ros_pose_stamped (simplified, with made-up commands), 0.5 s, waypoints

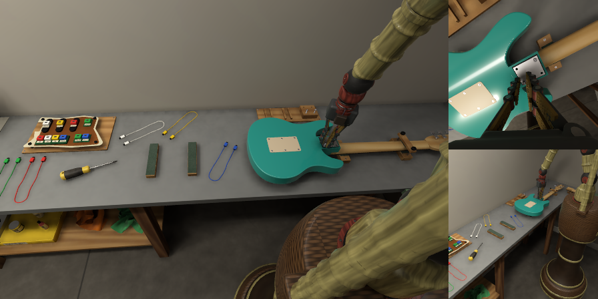R 511 -102 107, 0 0 -100, -43 -90 0, 14. Base. Camera -89 362 832, 62 -7 -78, -7 -100 3
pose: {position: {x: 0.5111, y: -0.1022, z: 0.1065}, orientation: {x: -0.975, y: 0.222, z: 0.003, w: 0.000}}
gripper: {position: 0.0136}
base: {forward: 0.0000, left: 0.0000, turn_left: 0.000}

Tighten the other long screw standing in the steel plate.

pose: {position: {x: 0.5108, y: -0.1030, z: 0.1066}, orientation: {x: -0.975, y: 0.224, z: 0.002, w: 0.000}}
gripper: {position: 0.0004}
base: {forward: 0.0002, left: -0.0002, turn_left: 0.000}
